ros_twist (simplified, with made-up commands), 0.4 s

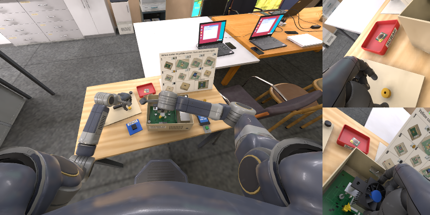R 460 -20 132, 0 -1 -100, 100 -1 0, 33, tips 16 14 125, 16 79 125, 6 46 63, -10 43 56, -22 42 50. L 524 212 54, 0 0 -100, -96 27 0, 33, tips 15 -14 125, 15 -80 126, 6 -43 74, -10 -40 66, -21 -39 60. Base. Head -2 57. Camera 104 0 672, 54 -2 -84, -3 -100 0

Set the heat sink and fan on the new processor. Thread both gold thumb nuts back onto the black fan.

right_twist: {linear: {x: 0.001, y: 0.000, z: -0.027}, angular: {x: 0.00, y: 0.00, z: 0.00}}
right_gripper: {position: 0.018}
right_thumb: {thumb_x: 0.000, thumb_y: 0.000, thumb_z: 0.000}
right_index: {index_x: 0.000, index_y: 0.000, index_z: 0.000}
right_middle: {middle_x: 0.000, middle_y: 0.000, middle_z: 0.000}
right_ring: {ring_x: 0.000, ring_y: 0.000, ring_z: 0.000}
right_little: {little_x: 0.000, little_y: 0.000, little_z: 0.000}
left_twist: {linear: {x: 0.000, y: -0.001, z: 0.000}, angular: {x: 0.00, y: 0.00, z: 0.00}}
left_gripper: {position: 0.033}
left_thumb: {thumb_x: 0.000, thumb_y: 0.000, thumb_z: 0.000}
left_index: {index_x: 0.000, index_y: 0.000, index_z: 0.000}
left_middle: {middle_x: 0.000, middle_y: 0.000, middle_z: 0.000}
left_ring: {ring_x: 0.000, ring_y: 0.000, ring_z: 0.000}
left_little: {little_x: 0.000, little_y: 0.000, little_z: 0.000}
cmd_vel: {linear: {x: 0.000, y: 0.000}, angular: {z: 0.000}}
head: {pan: 0.00, tilt: 0.00}
